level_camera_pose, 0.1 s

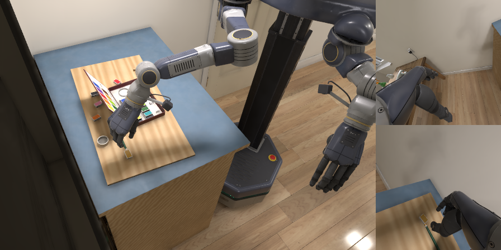R -143 778 576, -7 100 5, -57 0 -82, 18, tips 15 24 124, 15 69 126, 7 44 74, -10 40 66, -21 39 60. L 402 630 408, 0 100 0, 51 0 86, 96, tips 15 12 123, 21 -106 124, 4 -106 125, -13 -107 122, -28 -104 102. Base. Camera 877, 6 76 64, 100 -8 0
R464694394493600505443500418018t500500500i500500500m500500500r500500500l500500500 L600658352500600500551500586096t500500500i500500500m500500500r500500500l500500500 B500500500

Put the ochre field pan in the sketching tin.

R464698394495600504432500427018l501500500
